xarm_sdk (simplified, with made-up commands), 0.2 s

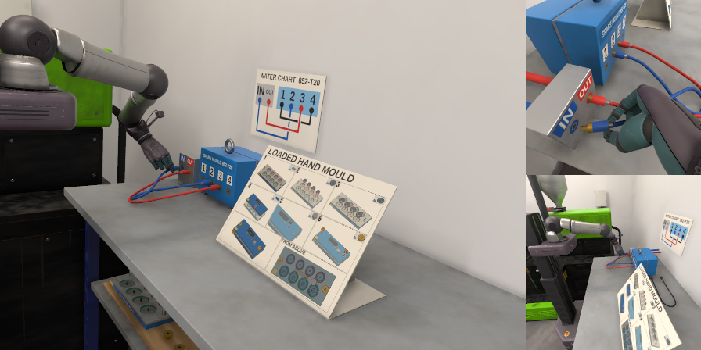R 583 299 66, 56 11 -82, 1 -99 -12, 3, tips 13 34 125, 16 58 126, 7 45 62, -10 43 56, -22 42 51. Base. Camera -128 -1103 464, 62 74 -24, 78 -62 11
arm.set_servo_cartesian([582.6, 299.4, 65.6, -171.5, -33.6, -4.1])
arm.set_gripper_position(25)
arm.move_thumb(13.4, 33.9, 124.5)
arm.move_index(16.4, 58.4, 125.9)
arm.move_middle(6.8, 45.1, 61.9)
arm.move_ring(-10.1, 43.2, 55.8)
arm.move_little(-21.8, 41.5, 51.2)
base.move(0.0, 0.0, 0.0)

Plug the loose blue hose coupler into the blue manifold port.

arm.set_servo_cartesian([585.7, 298.5, 66.3, -171.0, -34.4, -4.6])
arm.set_gripper_position(0)
arm.move_thumb(16.6, 47.5, 120.8)
arm.move_index(18.4, 43.4, 120.7)
arm.move_middle(6.7, 44.8, 62.7)
arm.move_ring(-10.2, 43.5, 55.5)
arm.move_little(-21.4, 41.5, 51.2)
